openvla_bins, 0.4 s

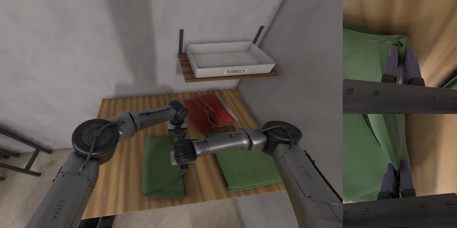R 45 223 585, -1 52 85, 99 -9 6, 6. L 29 103 675, 1 68 73, 99 -8 6, 11. Base. Camera 665, 0 -61 -80

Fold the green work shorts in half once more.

91 109 96 128 128 128 14 89 109 96 128 128 128 15 128 128 128
